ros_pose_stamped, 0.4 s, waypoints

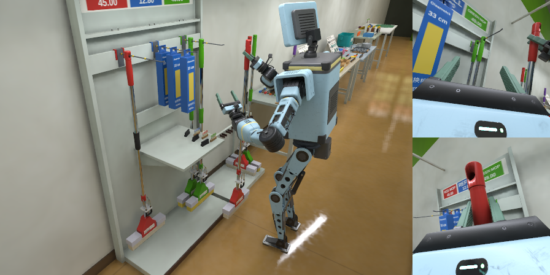R 401 35 572, 76 24 61, 30 -95 0, 34. L 391 297 376, 70 -39 60, -50 -87 1, 92. Base. Camera -419 1762 961, 48 -75 -46, -84 -54 0
right_pose: {position: {x: 0.4015, y: 0.0346, z: 0.5720}, orientation: {x: -0.437, y: -0.066, z: -0.886, w: 0.137}}
right_gripper: {position: 0.0344}
left_pose: {position: {x: 0.3913, y: 0.2970, z: 0.3760}, orientation: {x: 0.431, y: -0.108, z: 0.865, w: 0.233}}
left_gripper: {position: 0.0915}
base: {forward: 0.0000, left: 0.0000, turn_left: 0.000}

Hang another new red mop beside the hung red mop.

right_pose: {position: {x: 0.4018, y: 0.0352, z: 0.5732}, orientation: {x: -0.439, y: -0.071, z: -0.885, w: 0.135}}
right_gripper: {position: 0.0000}
left_pose: {position: {x: 0.3914, y: 0.2975, z: 0.3760}, orientation: {x: 0.431, y: -0.108, z: 0.865, w: 0.233}}
base: {forward: 0.0019, left: 0.0369, turn_left: 0.000}
